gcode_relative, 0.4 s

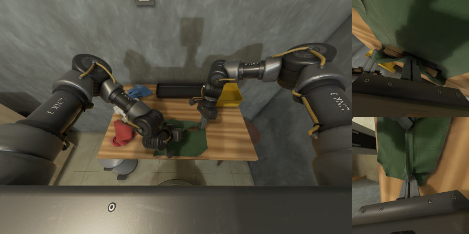R 452 -140 47, -39 13 -91, 89 31 -34, 2. L 429 -14 38, 58 -44 -69, 29 90 -33, 2. Base. Head 0 55. Camera 122 0 601, 57 0 -82, 0 -100 0

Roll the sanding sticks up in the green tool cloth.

T1 G91 G1 X-13.1 Y-0.1 Z-12.1 A-4.5 B6.3 C-10.0 S3.0
T2 G91 G1 X0.0 Y0.0 Z0.0 A0.0 B0.0 C0.0 S3.3
